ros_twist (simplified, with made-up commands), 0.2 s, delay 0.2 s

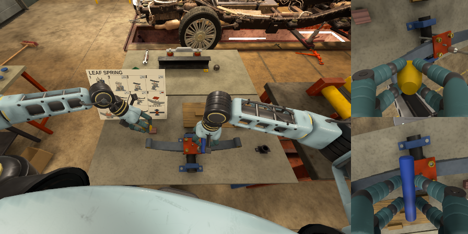R 351 -54 272, 0 -1 -100, -2 100 -1, 12, tips 18 -16 130, 19 12 130, -19 14 131, -19 -14 130. L 365 194 268, 6 -47 -88, -2 -88 47, 7, tips 18 11 130, 19 -12 129, -19 -11 130, -19 11 129. Base. Head 12 57. Camera 122 15 775, 53 11 -84, 20 -98 0

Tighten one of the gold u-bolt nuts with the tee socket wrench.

right_twist: {linear: {x: 0.000, y: 0.000, z: 0.000}, angular: {x: 0.00, y: 0.02, z: -0.37}}
right_gripper: {position: 0.001}
right_thumb: {thumb_x: 0.000, thumb_y: 0.000, thumb_z: 0.000}
right_index: {index_x: 0.000, index_y: 0.000, index_z: 0.000}
right_middle: {middle_x: 0.000, middle_y: 0.000, middle_z: 0.000}
right_ring: {ring_x: 0.000, ring_y: 0.000, ring_z: 0.000}
left_twist: {linear: {x: 0.000, y: 0.000, z: 0.000}, angular: {x: 0.00, y: 0.00, z: 0.00}}
left_gripper: {position: 0.000}
left_thumb: {thumb_x: 0.000, thumb_y: 0.000, thumb_z: 0.000}
left_index: {index_x: 0.000, index_y: 0.000, index_z: 0.000}
left_middle: {middle_x: 0.000, middle_y: 0.000, middle_z: 0.000}
left_ring: {ring_x: 0.000, ring_y: 0.000, ring_z: 0.000}
cmd_vel: {linear: {x: 0.000, y: 0.000}, angular: {z: 0.00}}
head: {pan: 0.00, tilt: 0.00}
